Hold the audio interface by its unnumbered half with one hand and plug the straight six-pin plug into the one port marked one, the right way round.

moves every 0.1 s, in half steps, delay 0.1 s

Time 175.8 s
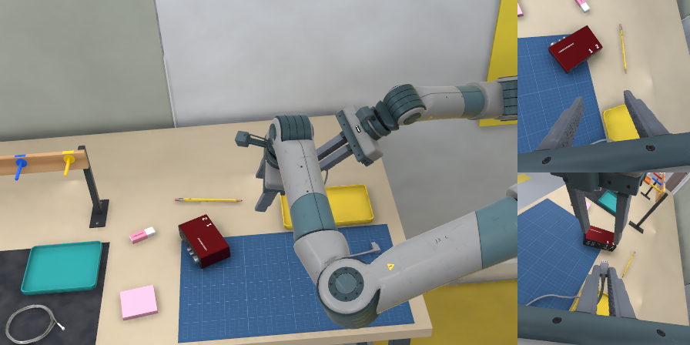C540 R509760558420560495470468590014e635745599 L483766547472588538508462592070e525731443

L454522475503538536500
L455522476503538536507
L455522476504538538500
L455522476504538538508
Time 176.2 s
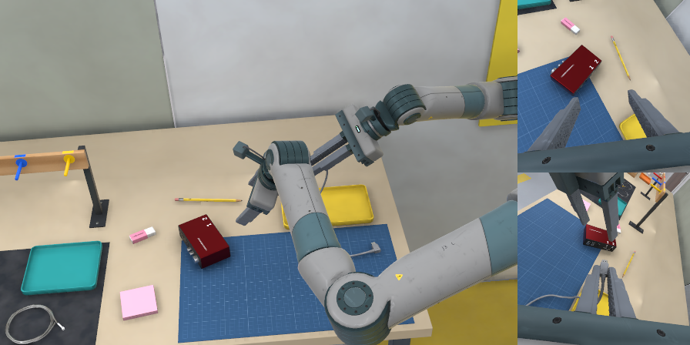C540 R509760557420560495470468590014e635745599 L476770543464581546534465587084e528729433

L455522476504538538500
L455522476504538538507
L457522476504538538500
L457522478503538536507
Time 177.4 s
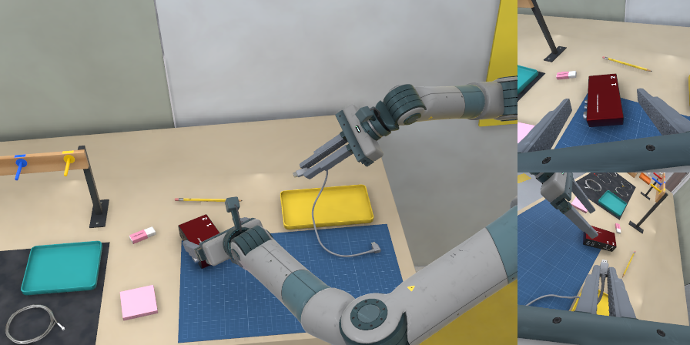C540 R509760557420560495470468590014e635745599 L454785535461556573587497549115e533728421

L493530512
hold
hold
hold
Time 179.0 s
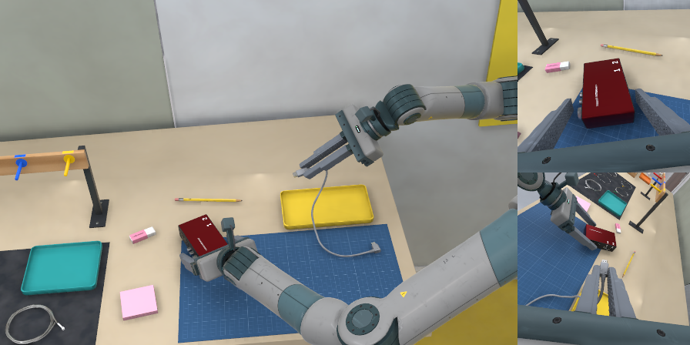C540 R509760557420560495470468590014e635745599 L450801541461554574588500547109e533741431

L504498501500500500460
L504496499500500500490
L504496499500500500490
L504496499500500500490
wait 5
R503506503496498501500 L509486502
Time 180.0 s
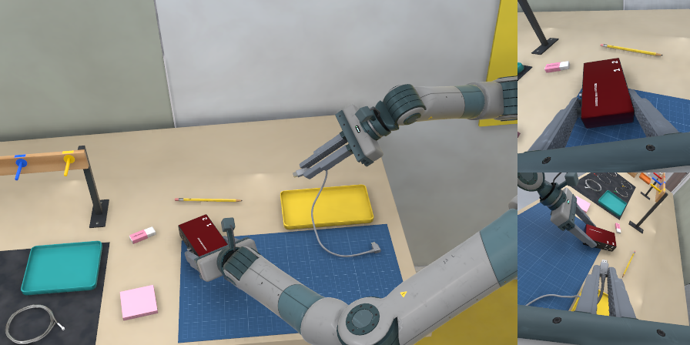C540 R509760558420560495470468590014e635745599 L450801541461554574588500547084e533741431

R504518509492496502500 L519476503499502502500
R505540519483494504500 L548462510
R506558530473492507500 L577452518500504506500
R506578538463490509500 L607450524500506506500
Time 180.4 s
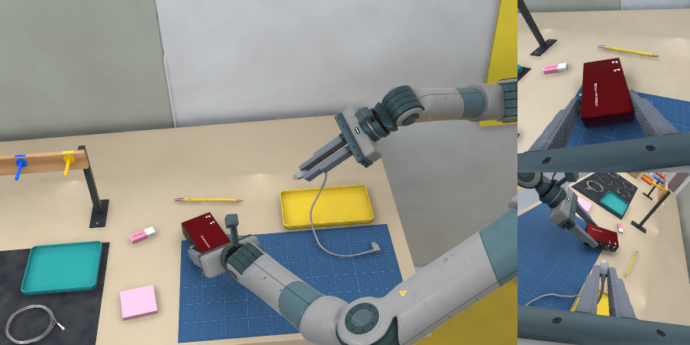C540 R509764559420559490468472591014e637747600 L453799541461555574589501546084e533739429

R507588544459488510500 L629454527498508507500
R503594545458488513500 L636456529498510507500
R498594542458488513500 L636458529500508508500
R485584531466492511500 L622462526500508506500
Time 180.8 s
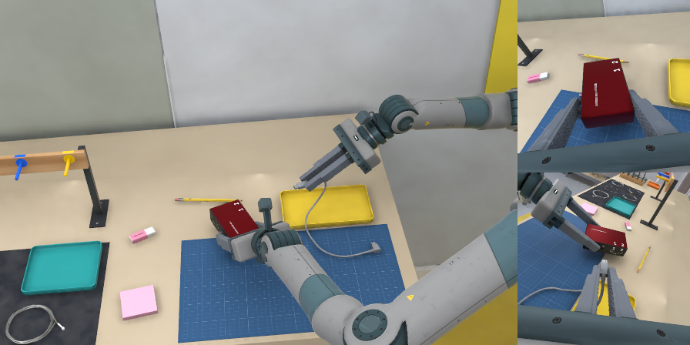C540 R509778565419551473463490592014e645756603 L472793545462555574590505543084e535735422

R471568518473494509500 L605466523501506506500
R468546504 L579472517501506504500
R472528497 L554480511501504504500
R482512494 L533486506
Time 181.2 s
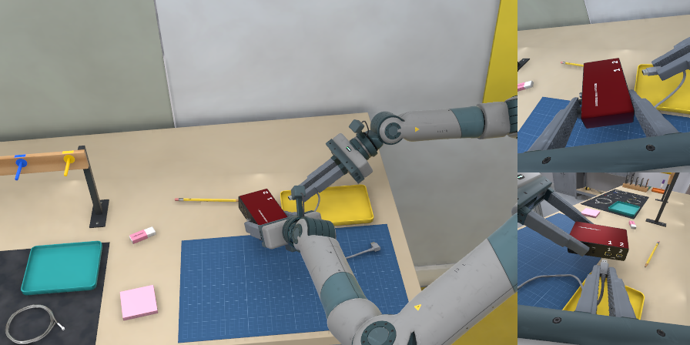C540 R505788568418543463460501591014e647760600 L487788549462555575591508540084e538738418

hold
hold
hold
hold
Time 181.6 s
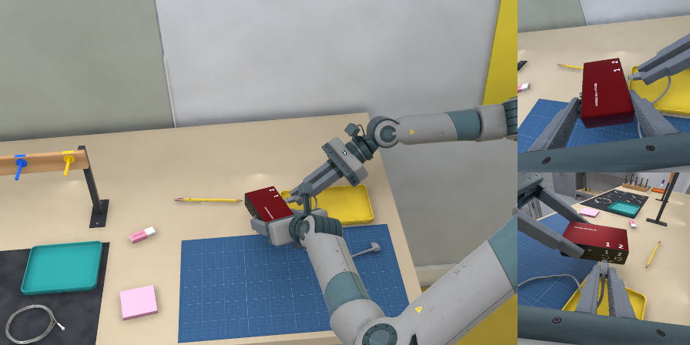C540 R503790568418543463460502592014e644759598 L490788549463555575592509539084e539739418

R500498498498500500500
R497498497
R493498496496500499500
R493496496
hold
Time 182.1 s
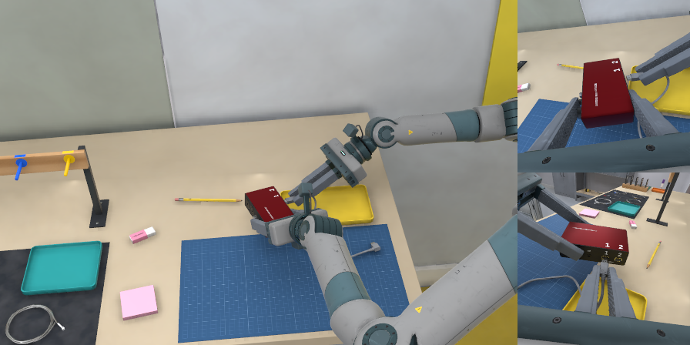C540 R502790567418543462460503592014e643759597 L490788549463555575592509539084e539739418

hold
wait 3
R500498498
R497498497500498500500
R495496495
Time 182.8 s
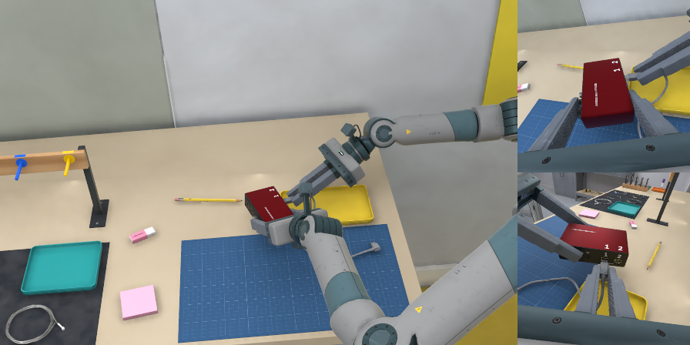C540 R501790567418543462460504591014e642758596 L490788549463555575592509539084e539739418

R495496495
R494494493500500502500 L506496500502502501500
R492494492 L509496502
R489492488 L513496503502504500500
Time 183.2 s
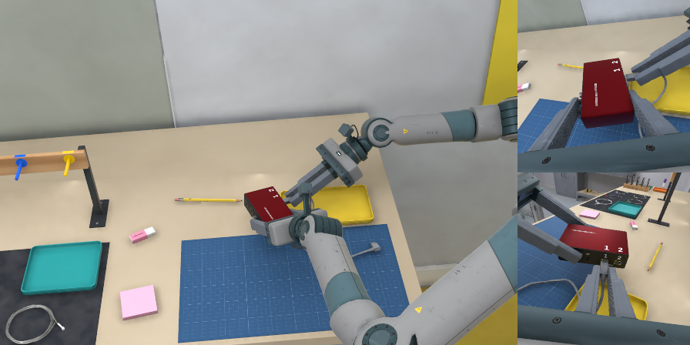C540 R500790567418543462459504591014e641757595 L489788549462555575591509540084e539739418

R488490486 L516496504503506497500
R488488485499500504500 L520498507503508497500
R488488485 L523498509503510497500
R490488484 L527500510503512495500
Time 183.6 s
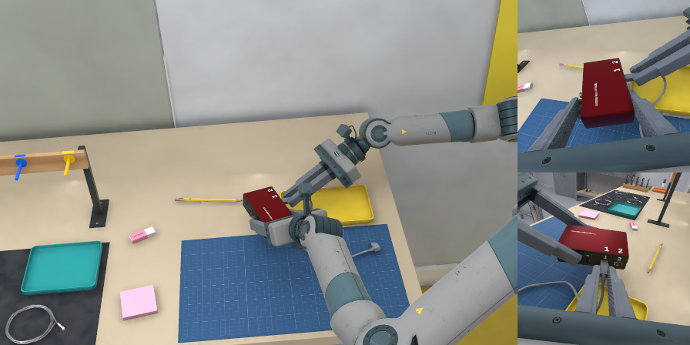C540 R499790566418543462459503591014e640757594 L489787549461554574591509541084e539739418

L530500511503514495500
L527500510
L532500510503514495500
hold
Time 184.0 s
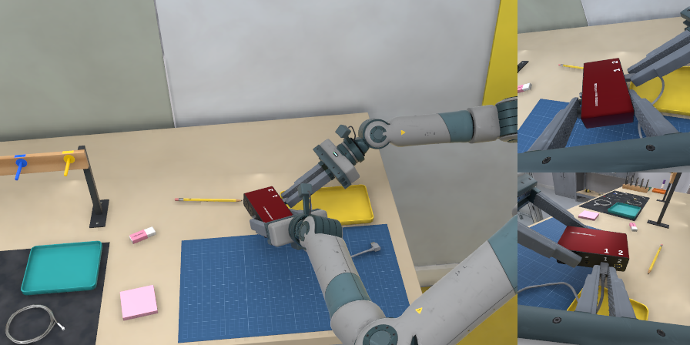C540 R498790566418543462460503591014e639756593 L489788549462554575591509540084e539739418

hold
hold
L530500511
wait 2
R495490489 L525500510501512496500
R498492490499498502500 L522498507501508498500
R501496496500498502500 L516498504501506498500e491486504
R504498499500498500500 L508496500502502500500
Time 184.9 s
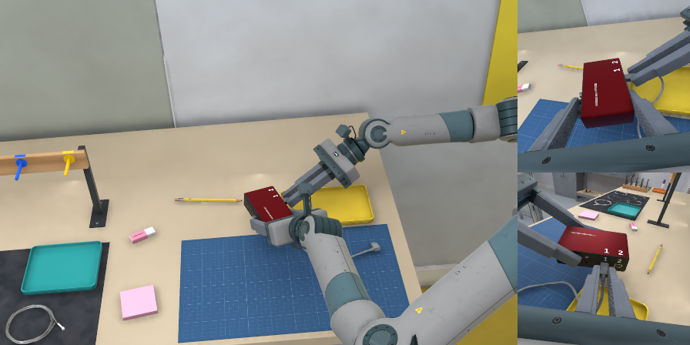C540 R498790566418543462459503591014e639756593 L489788549462554575591509540084e539739418

R506498500500500500500 L504496499500502500500
R506498500 L501494498500500502500
R506498500
hold
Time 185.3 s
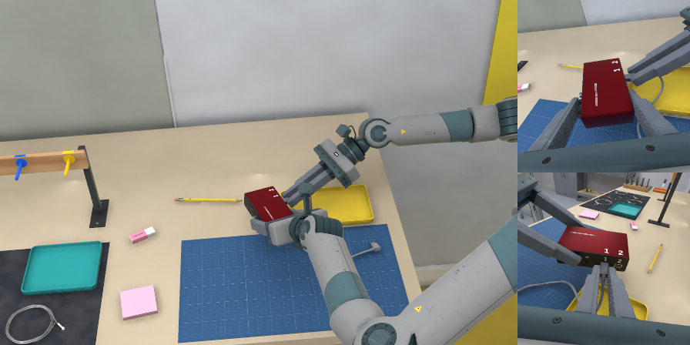C540 R498790566418543462459503591014e639756594 L490788549462554575591509540084e539738418

hold
L500494498
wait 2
R507498502502500500520
hold
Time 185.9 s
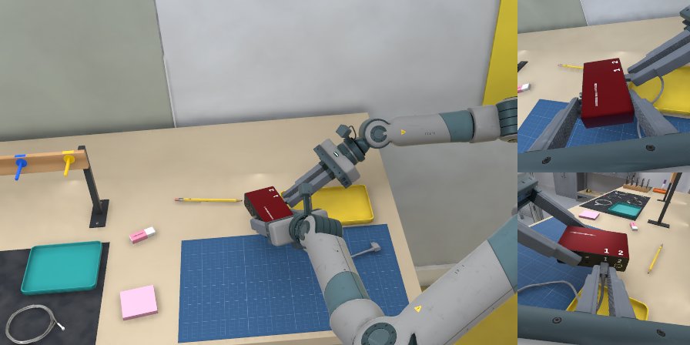C540 R498790566418543462459503591014e639757593 L490788549462554575591509539084e538738418

hold
R504496499500500500500
R506496499 L504496499
R511490501
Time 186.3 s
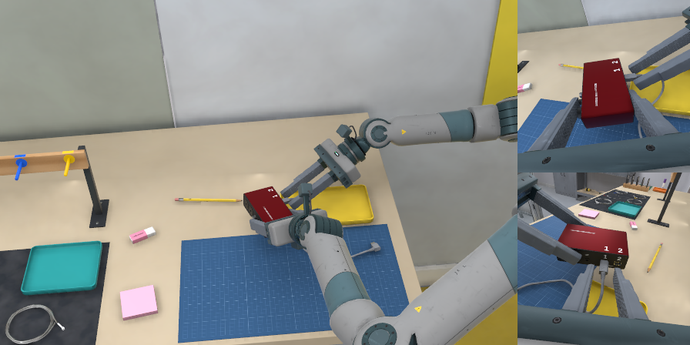C540 R499790566418543462459503591034e640757594 L489788549462554575591509540084e539738418

R522482507
R539462515
R553442522 L502494500
R563424527 L491496496502496500500
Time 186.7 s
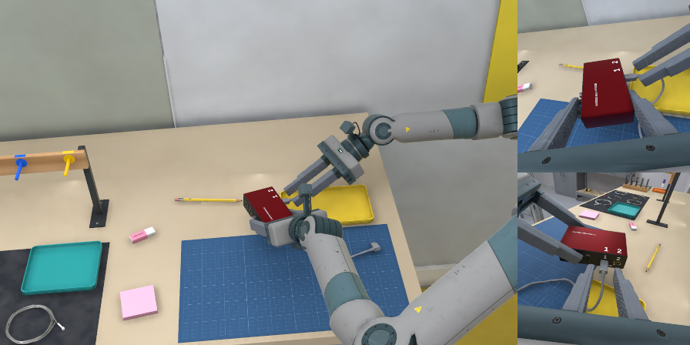C540 R502787568418543462459503591034e642757597 L489788549462554575591509540084e539738418

R567414526 L473498492502490500500
R562416523 L441502486505482497500
R552424520 L410506480507474494500
R539444515 L384508474509466494500
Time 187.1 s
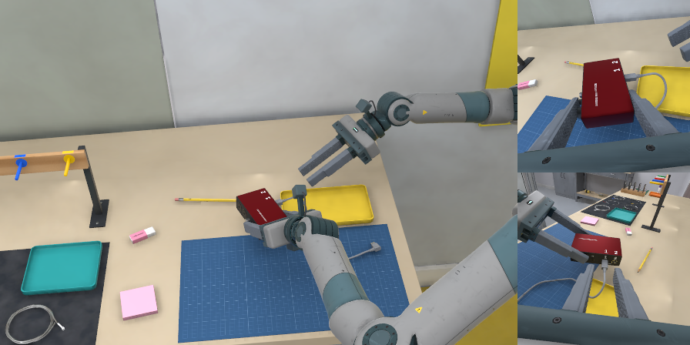C540 R511775572418543463460503591034e650756608 L484788548458554573589507545084e539740418

R527460510 L371512471509462494500e498538540
R518476506 L373522471509462494500e497544546
L388534473507466494500e500546549
L423546481505476497500
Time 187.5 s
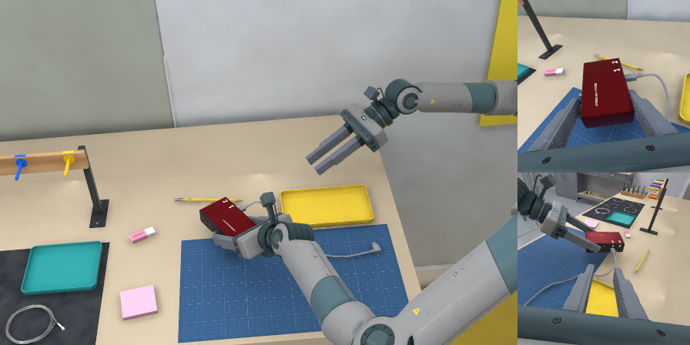C540 R515769574418543462459503591034e653755612 L464791544448553566579501561084e539745423

L458552488
R504496499 L484546496
L498534499502498501500
hold
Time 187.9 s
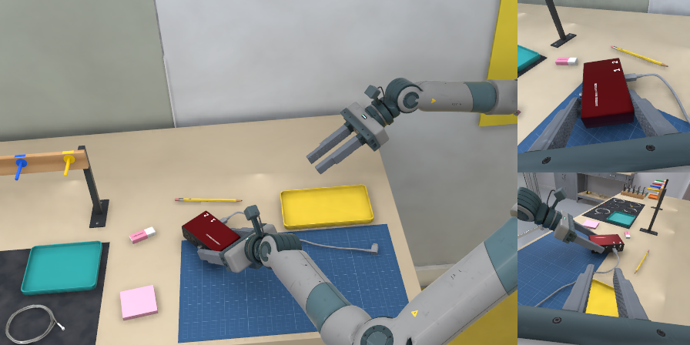C540 R515769574418543462459503591034e654754613 L456800542443553563574499567084e540751428

hold
hold
hold
L504500501500500500526
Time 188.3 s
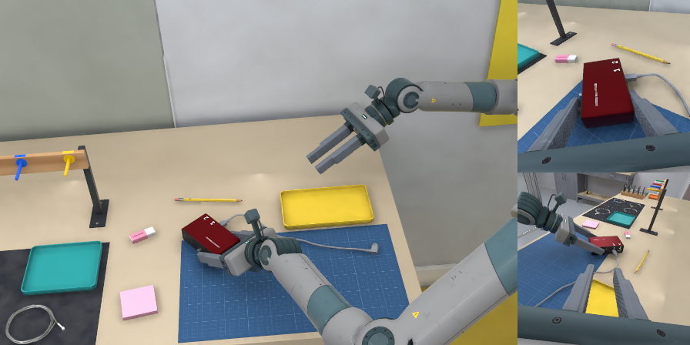C540 R515769574418543462459503591034e654754613 L456801542443553563574500567084e541753429

hold
hold
hold
L503492497
L505482495
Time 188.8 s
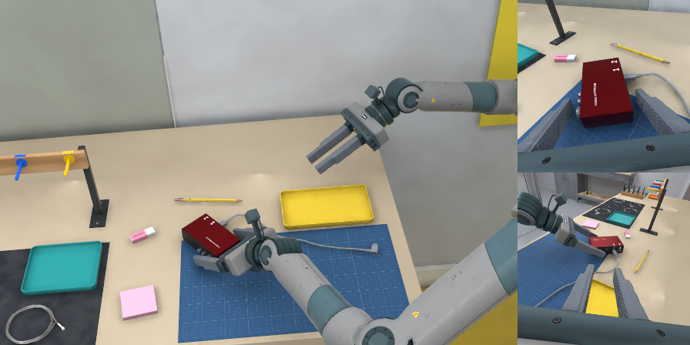C540 R515769574418543462459503591034e654754613 L456802542443553563574500567110e541753429

L512460489
L518436483
L528414472
L534400464e490428445
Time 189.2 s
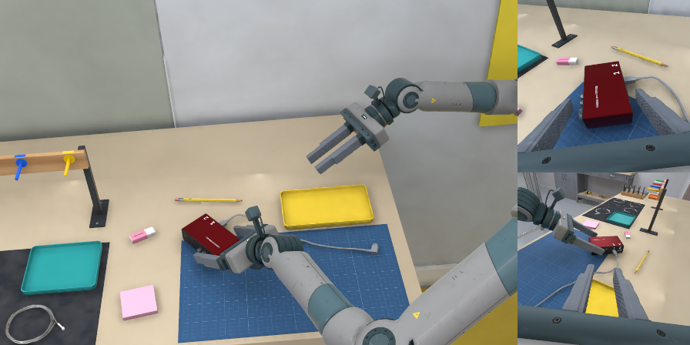C540 R515769574418543462459503591034e653754613 L457797541443553563574500568110e540751426

L538400461
L536410464
L532428471
L524448479
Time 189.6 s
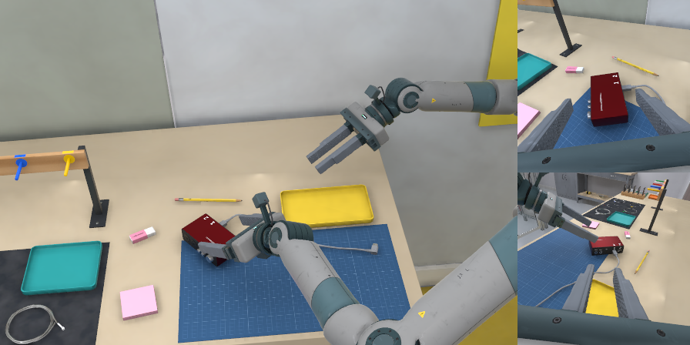C540 R515769574418543462459503591034e653754613 L462783535443553563574500568110e539740417

L515466488
hold
hold
hold
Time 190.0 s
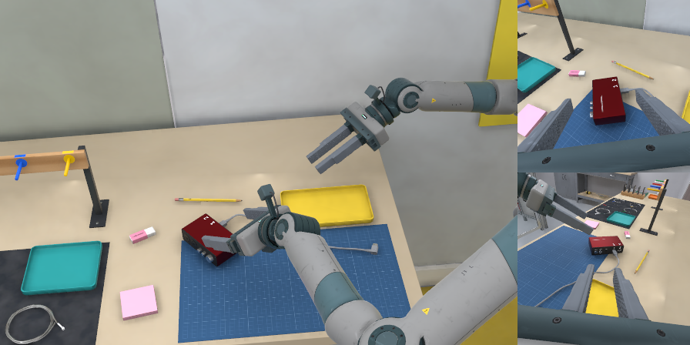C540 R515769574418543462459503591034e654754613 L465776533443553563574500568110e539734414

L504496499
hold
hold
hold
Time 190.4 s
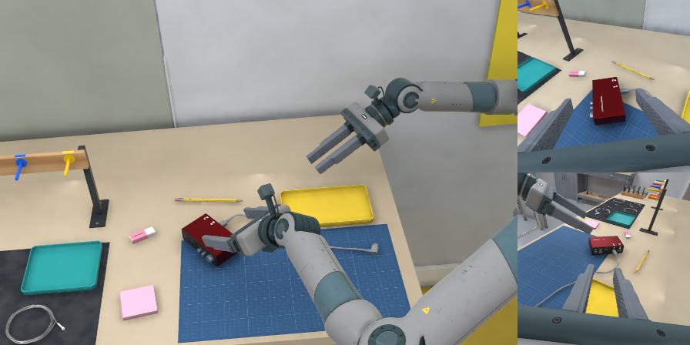C540 R515769574418543462459503591034e653754613 L465776533443553563574499568110e539733413

hold
hold
hold
hold
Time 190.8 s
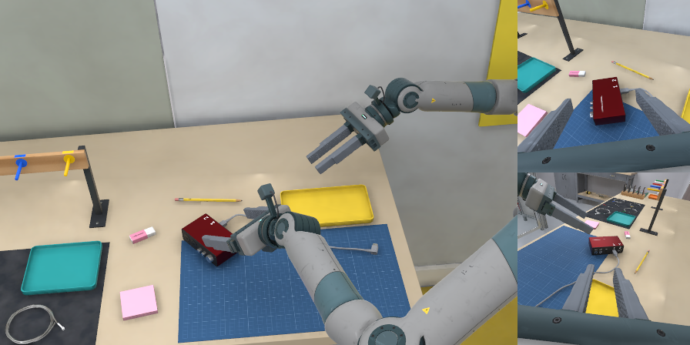C540 R515769574418543462459503591034e653754613 L465776533443553563574499567110e539733413

done
